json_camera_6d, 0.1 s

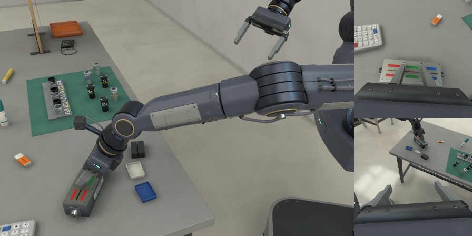R 237 -217 1030, -55 83 -5, -76 -48 44, 110. L -233 144 847, -59 63 50, 13 -54 83, 41. Camera 641, 0 -84 -55
{"right": {"position": [0.237, -0.217, 1.030], "rotation": [-0.341, -0.279, -0.898, -0.760, -0.481, 0.438], "gripper": 0.110}, "left": {"position": [-0.233, 0.144, 0.847], "rotation": [-0.795, -0.560, -0.233, 0.134, -0.536, 0.833], "gripper": 0.041}}

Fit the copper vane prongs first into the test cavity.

{"right": {"position": [0.237, -0.216, 1.029], "rotation": [-0.340, -0.279, -0.898, -0.760, -0.481, 0.437], "gripper": 0.110}, "left": {"position": [-0.232, 0.145, 0.845], "rotation": [-0.795, -0.560, -0.232, 0.135, -0.537, 0.833], "gripper": 0.049}}
